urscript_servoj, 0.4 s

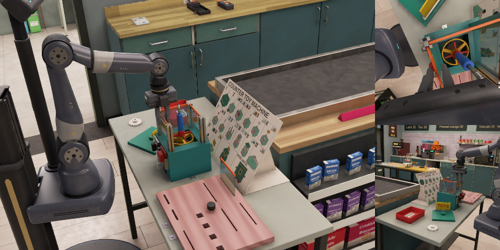R joints -10 8 94 0 77 -94, 399 58 1009, 0 0 -100, 97 24 0, 22. Torso joints 416. Base. Camera 376 -1390 1805, 7 87 -50, 99 -12 -7
servoj([-0.1678, 0.1468, 1.6478, 0.0008, 1.3493, -1.6482])
rq_move(204)
set_torso([0.416])
set_base([0.000, 0.000, 0.0000])

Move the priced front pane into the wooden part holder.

servoj([-0.1657, 0.1471, 1.6502, 0.0003, 1.3471, -1.6501])
rq_move(255)
set_base([0.000, 0.000, 0.0004])
